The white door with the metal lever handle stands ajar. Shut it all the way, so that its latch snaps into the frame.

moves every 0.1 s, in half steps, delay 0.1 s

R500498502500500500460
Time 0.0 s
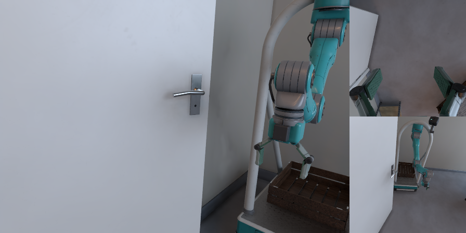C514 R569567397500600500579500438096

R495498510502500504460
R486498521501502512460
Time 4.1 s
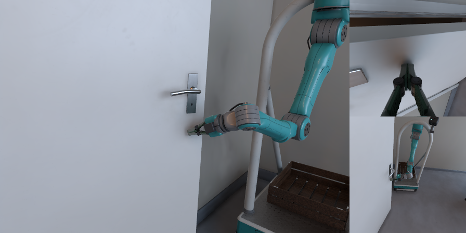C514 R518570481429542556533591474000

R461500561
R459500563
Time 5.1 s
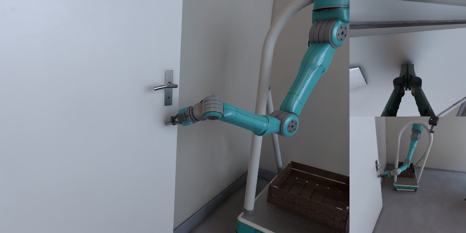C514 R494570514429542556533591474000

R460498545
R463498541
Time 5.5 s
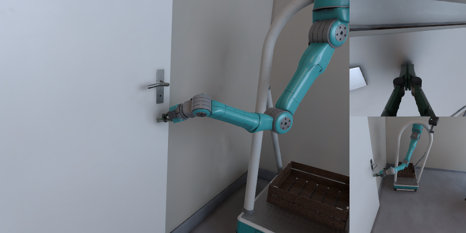C514 R484570524429542556533591474000

R472496528
R476496526
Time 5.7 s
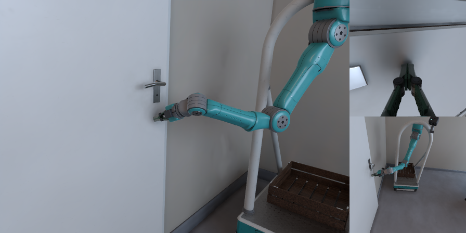C514 R480570527429542556533591474000

R478498522
R480498518
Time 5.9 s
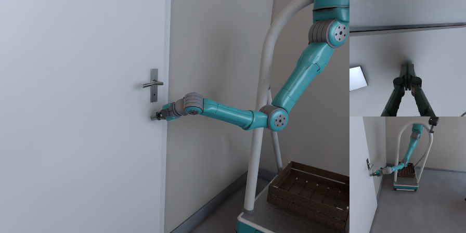C514 R477570531429542556533591474000

R483496517
R485496515
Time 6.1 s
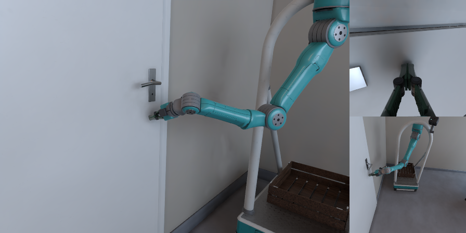C514 R475570532429542556533591474000

R478496520
R474496522
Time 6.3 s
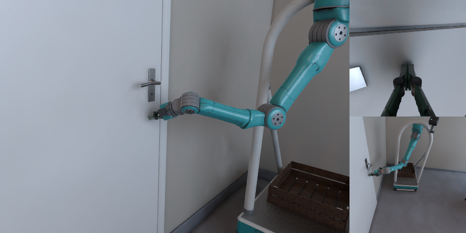C514 R474570533429542557533591474000

R476496522
R485496515
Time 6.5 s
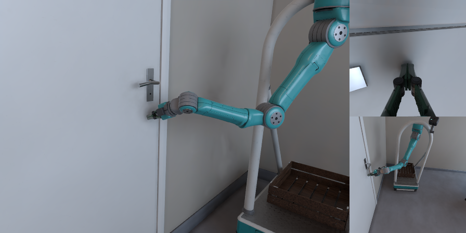C514 R472570534429542557533591474000

R500502502500500500510
R502500502500500500505
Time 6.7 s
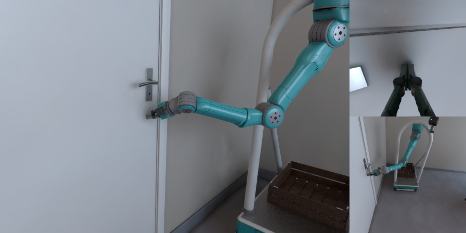C514 R472570535429542556533591474000

hold
hold
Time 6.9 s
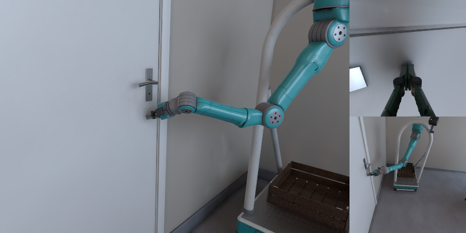C514 R472570535429542556533591474000

R500496502
R502496500
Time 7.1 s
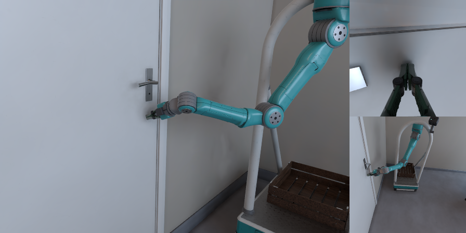C514 R472570535429542556533591474000

R511496493
R523496484500500500540
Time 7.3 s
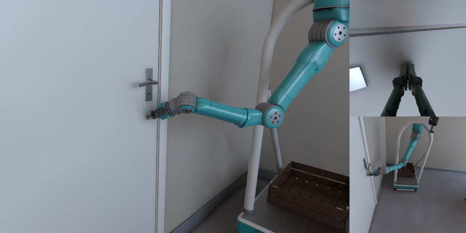C514 R472570535429542556533591474000

R543498469500500500540
R558498455500500500540
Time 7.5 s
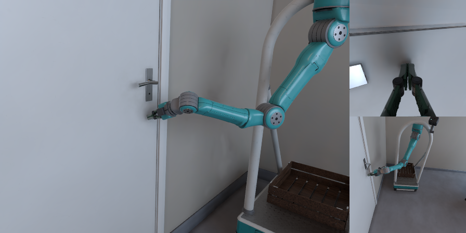C514 R475570532429542556533591474000

R564498451500502500540
R564498451500502500540
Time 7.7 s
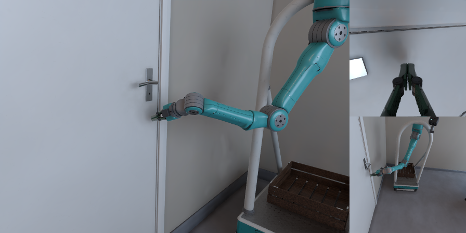C514 R482570526429542556533591474009

R564496451500500500540
R560498455500500500540
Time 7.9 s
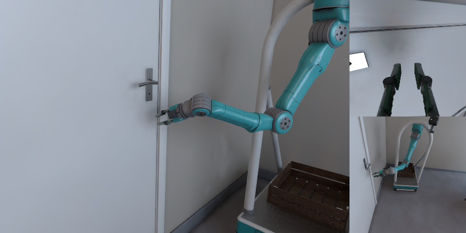C514 R487570522429542557533591474036

R545498467500500500540
R526496480500500500540
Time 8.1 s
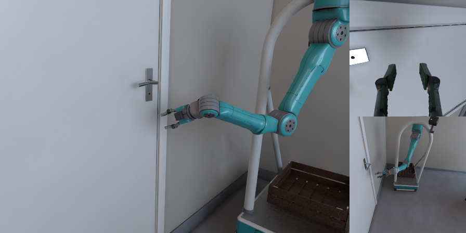C514 R494570517429542556533591474054

R513498493500502500524
hold
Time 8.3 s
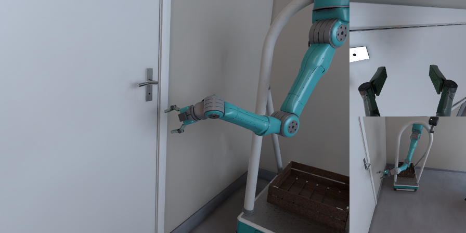C514 R497570514429542556533591474095

R500498502500500500500
hold
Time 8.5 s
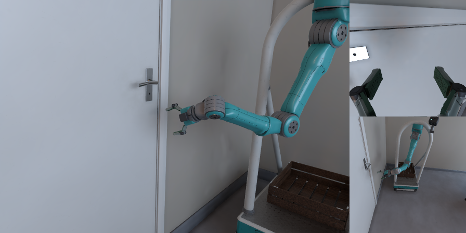C514 R497570514429542557533591474096

hold
R502498500
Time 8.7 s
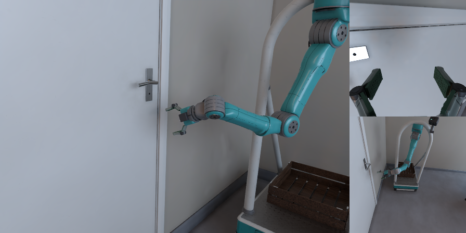C514 R497570514429542557533591474096

hold
hold
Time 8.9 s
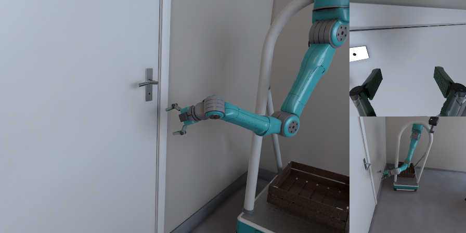C514 R497570514429542557533591474096

hold
hold
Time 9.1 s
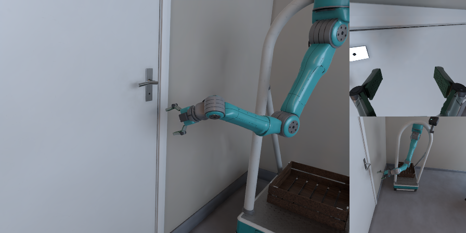C514 R497570514429542557533591474096

done
